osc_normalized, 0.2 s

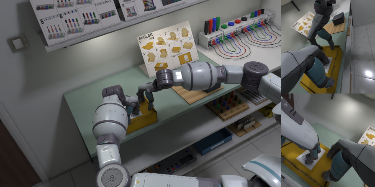R 874 241 907, 0 17 -99, 99 13 2, 60, tips 21 18 153, 30 98 154, 6 99 154. L 821 351 907, -6 8 -100, -63 77 10, 61, tips 21 -18 153, 30 -98 155, 6 -100 155. Base. Camera -107 655 1879, 71 -28 -64, -45 -88 -11

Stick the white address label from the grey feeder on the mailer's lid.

[0.000, 0.000, 0.000, 0.000, 0.000, 0.000, -0.04, 0.000, 0.000, 0.000, 0.000, 0.000, 0.000, -0.002, -0.006, -0.005, -0.016, -0.063, 0.002, 0.000, 0.000, 0.000, -0.02, 0.000, 0.000, 0.000, 0.000, 0.000, 0.000, 0.000, 0.000, 0.000, 0.000, 0.000, 0.000]
